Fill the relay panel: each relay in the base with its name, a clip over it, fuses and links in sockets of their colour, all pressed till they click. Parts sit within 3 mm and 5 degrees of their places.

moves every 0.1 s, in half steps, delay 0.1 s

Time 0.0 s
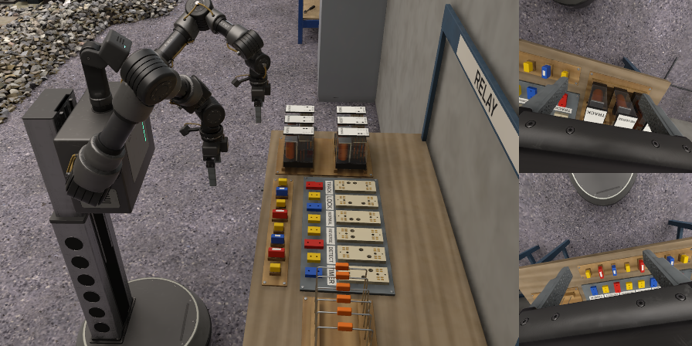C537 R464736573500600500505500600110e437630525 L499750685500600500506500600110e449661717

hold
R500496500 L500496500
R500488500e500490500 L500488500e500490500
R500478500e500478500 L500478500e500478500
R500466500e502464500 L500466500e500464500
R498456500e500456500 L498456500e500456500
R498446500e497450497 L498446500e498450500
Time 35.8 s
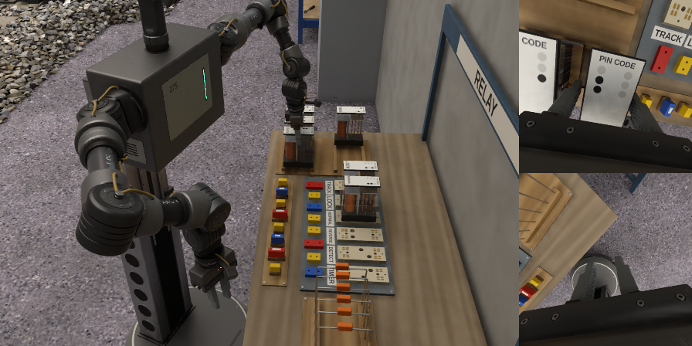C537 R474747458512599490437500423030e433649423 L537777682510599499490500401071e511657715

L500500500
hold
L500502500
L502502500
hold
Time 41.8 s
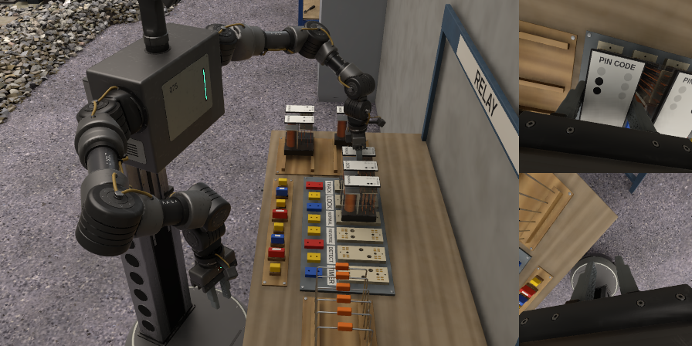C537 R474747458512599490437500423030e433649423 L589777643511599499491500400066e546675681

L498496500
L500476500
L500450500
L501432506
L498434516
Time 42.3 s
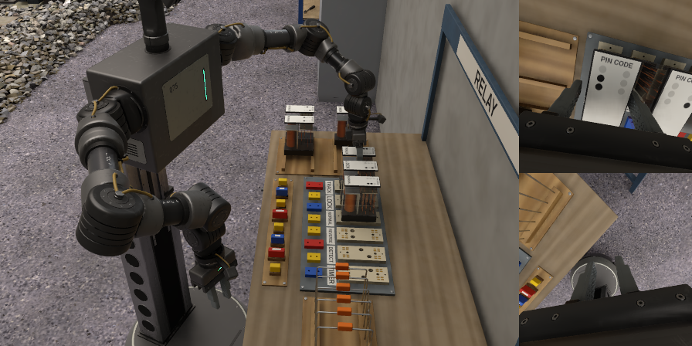C537 R474747458512599490437500423030e433649423 L590772643510599499491500400071e546672682

L501456549
L506480583
L508496612
L508500621
L507500625
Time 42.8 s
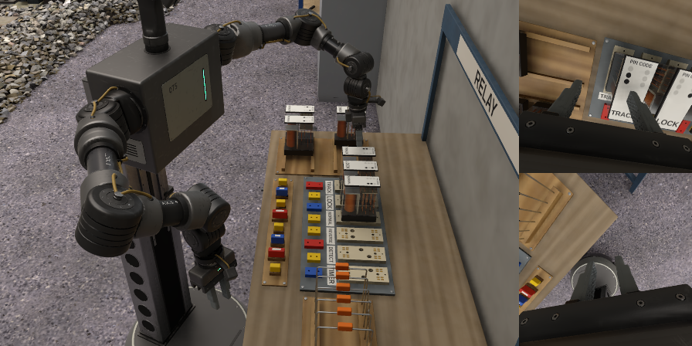C537 R474747458512599490437500423030e433649423 L590762657510599499491500400071e540667692

L509498623
L508498621502500500500
L509500623
L509502625
L509502623
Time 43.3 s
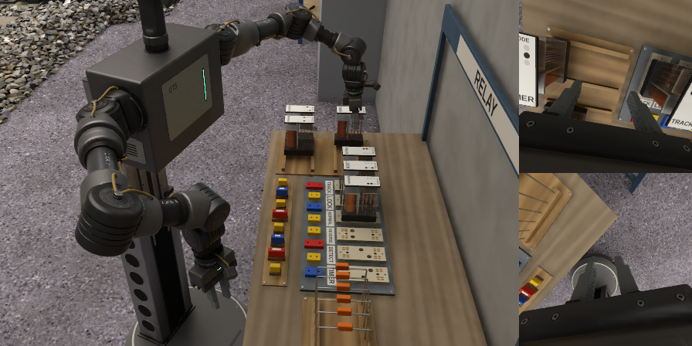C537 R474747458512599490437500423030e433649423 L591762685510600499491500400071e532664700

L508502619e505500497
L509504608
L508504586
L505506562
L503504533
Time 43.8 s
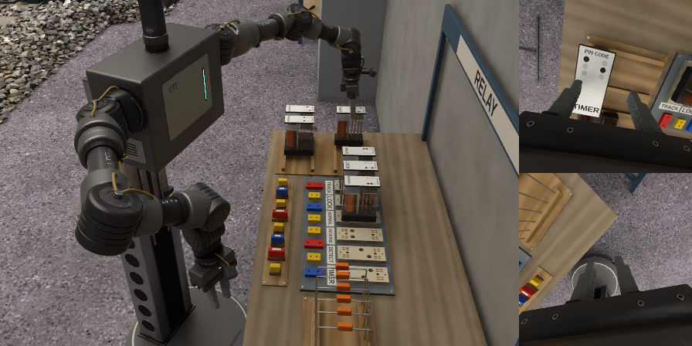C537 R474747458512599490437500423030e433649423 L593763715510600499490500400071e533666698

hold
hold
hold
hold
hold
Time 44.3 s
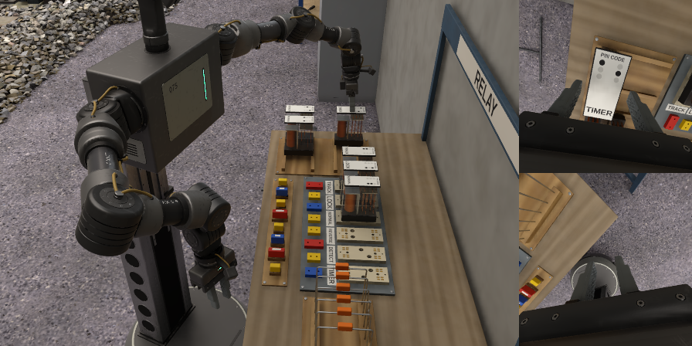C537 R474747458512599490437500423030e433649423 L594764719510599499490500400071e535667697

L502502500
L502504500
hold
hold
hold
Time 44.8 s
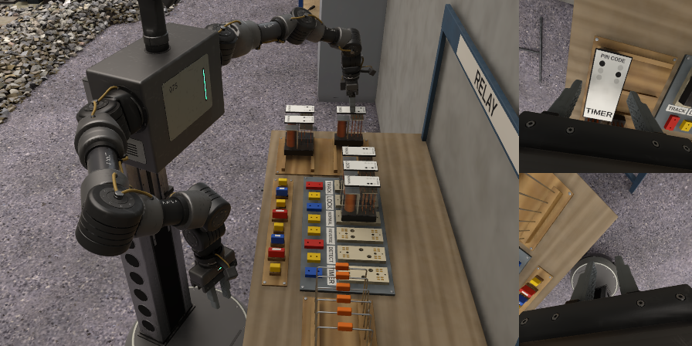C537 R474747458512599490437500423030e433649423 L594764719510599500491501400071e535668696

L498528500
L498554500
L498570500
L500558502
L500536500500502500500
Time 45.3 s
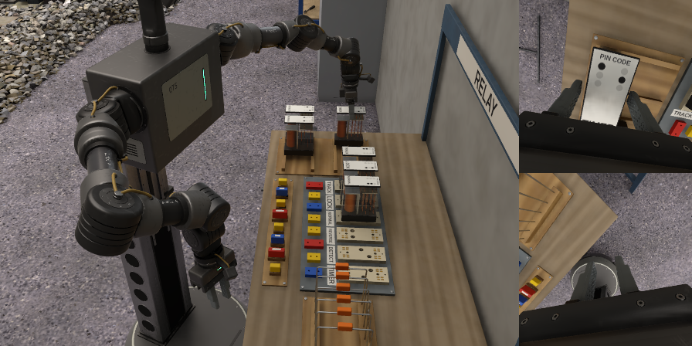C537 R474747458512599490437500423030e433649423 L593774719510600499491500400071e537673693

L500514500
hold
hold
hold
L500500500500500500474
hold
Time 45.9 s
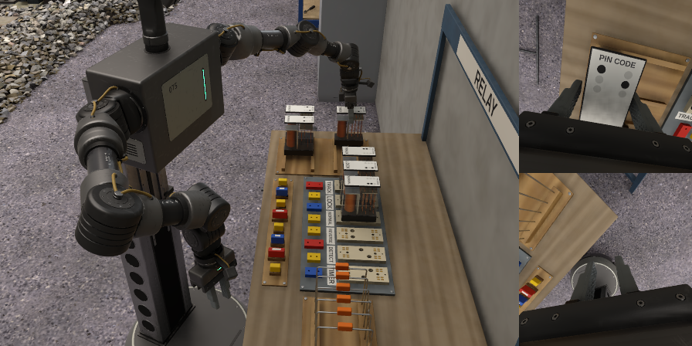C537 R474747458512599490437500423030e433649423 L593777719510600499490500401071e538678690

hold
hold
hold
hold
L500484500
L500460500
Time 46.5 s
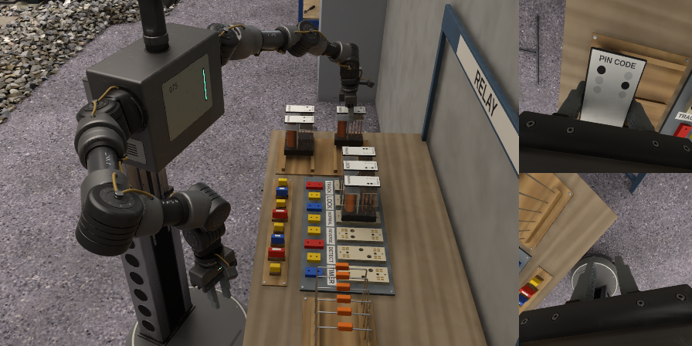C537 R474747458512599490437500423030e433649423 L594777719510600499490500401056e538677690

L492438488
L479428465
L461432434
L448448411
L441472397
